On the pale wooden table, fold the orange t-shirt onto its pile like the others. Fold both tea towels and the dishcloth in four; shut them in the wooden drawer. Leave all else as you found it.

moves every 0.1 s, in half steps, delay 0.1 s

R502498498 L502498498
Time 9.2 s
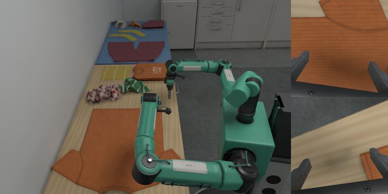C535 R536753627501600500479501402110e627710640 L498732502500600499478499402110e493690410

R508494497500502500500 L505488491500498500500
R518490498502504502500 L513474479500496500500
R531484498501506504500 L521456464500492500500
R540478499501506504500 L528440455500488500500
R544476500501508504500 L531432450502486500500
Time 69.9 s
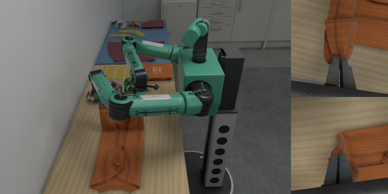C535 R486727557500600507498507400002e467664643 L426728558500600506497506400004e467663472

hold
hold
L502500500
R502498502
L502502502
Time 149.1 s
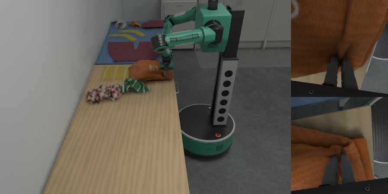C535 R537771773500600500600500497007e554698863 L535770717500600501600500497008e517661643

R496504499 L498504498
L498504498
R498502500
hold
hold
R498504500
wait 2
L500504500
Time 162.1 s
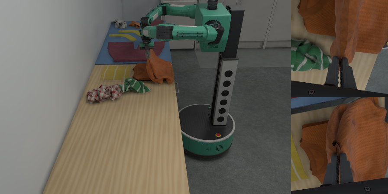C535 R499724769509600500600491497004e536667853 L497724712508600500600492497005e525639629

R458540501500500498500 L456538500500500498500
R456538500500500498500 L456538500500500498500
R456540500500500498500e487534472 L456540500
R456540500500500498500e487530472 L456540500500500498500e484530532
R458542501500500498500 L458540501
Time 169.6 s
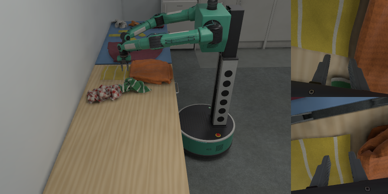C535 R450760779500600500600500497034e526684830 L449760727501600500600499497034e514670668

R500554500e499530474 L500554502
R502544500e501524478 L502542500
R502528500 L502528500
R502512500 L502514498
hold
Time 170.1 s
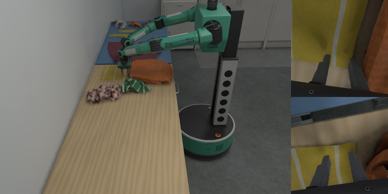C535 R450772779500600500600500497034e526689826 L448772728500600500600500497034e515679673

hold
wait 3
L504496497
hold
hold
hold
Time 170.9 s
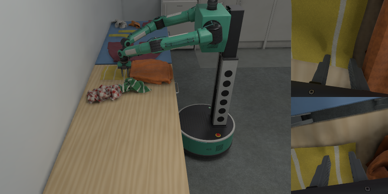C535 R450772779500600500600500497034e526690826 L449772728500600500600500497034e515679673

R504508499 L501508492500500502500
R504516499 L502516484
R504512501 L502514486
R502502500
hold
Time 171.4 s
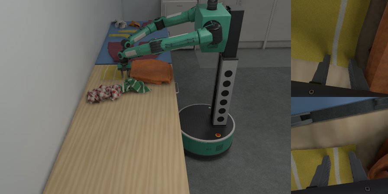C535 R450774779500600500600500497034e527691825 L448774726500600500600500497034e515680672

hold
hold
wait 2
R502506500 L504506499
R502514498 L504514499
R504518499 L502518498
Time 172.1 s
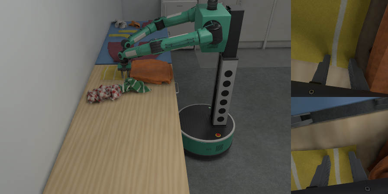C535 R450776779500600500600500497034e527691825 L448776726500600500600500497034e516681672

R504516499 L500514498
R502512498 L502510500
hold
R504508499 L504508499
hold
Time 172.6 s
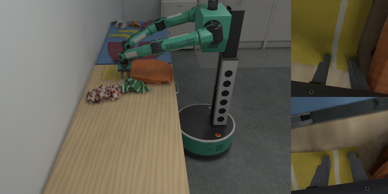C535 R450777779500600500600500497034e527693823 L448777726500600500600500497034e516683674

L504506499
R504506501
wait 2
R502506500498500500493 L502506500500500500494
R500506500 L500504500
R496506499500500500490 L498504500500500500490
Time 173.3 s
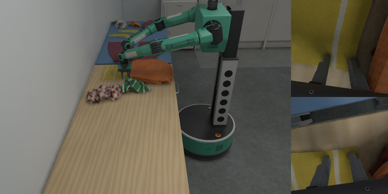C535 R450777779500600500600500497031e527693824 L448777726500600500600500497033e516683674

R496506499 L496504499
R496504499500500500495 L494504499500500502493
R496504499 L494504497
R494506499500500500494 L494504497500500500494
R494504499 L494504497
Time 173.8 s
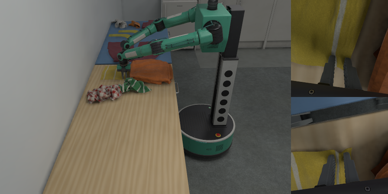C535 R448777779500600500600500497016e526693822 L447777726500600500600500497016e516684676

R496504501500500500497 L494504499500500502496
R496504501 L496504499
R498506500500500500495 L496504498500500500495
R498504500
L500504498
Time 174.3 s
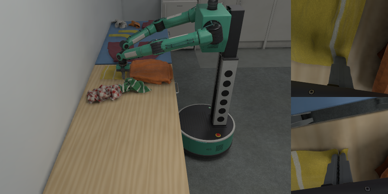C535 R447777779500600499600500497003e526693820 L445777726500600500600500497000e517685679

hold
R502506500
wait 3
L502496498500500500510
L500488498500500500514
L498480500
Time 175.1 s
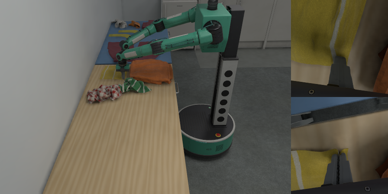C535 R446777779500600499600500497003e526693820 L445777726500600500600500497006e517685679

L496478499502500502526
L490486501
L488496502500500500500
L493500505
hold
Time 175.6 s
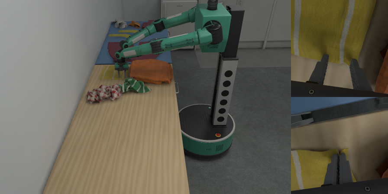C535 R446777779500600499600500497003e526693820 L442774726500600500600501497040e517684681

hold
hold
L508500499
L512502500
L510500499
